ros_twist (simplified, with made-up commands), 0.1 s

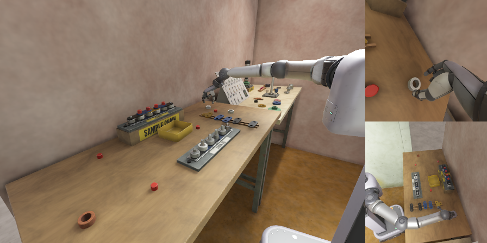R 614 -430 45, 0 0 -100, 100 1 0, 29, tips 13 10 105, 13 67 106, 5 37 62, -8 34 55. Base. Camera 316 589 340, 40 -83 -38, -91 -41 -6

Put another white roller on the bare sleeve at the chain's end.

twist: {linear: {x: 0.000, y: 0.000, z: 0.000}, angular: {x: 0.00, y: 0.00, z: 0.00}}
gripper: {position: 0.029}
thumb: {thumb_x: 0.000, thumb_y: 0.000, thumb_z: 0.000}
index: {index_x: 0.000, index_y: 0.000, index_z: 0.000}
middle: {middle_x: 0.000, middle_y: 0.000, middle_z: 0.000}
ring: {ring_x: 0.000, ring_y: 0.000, ring_z: 0.000}
cmd_vel: {linear: {x: 0.000, y: 0.000}, angular: {z: 0.00}}
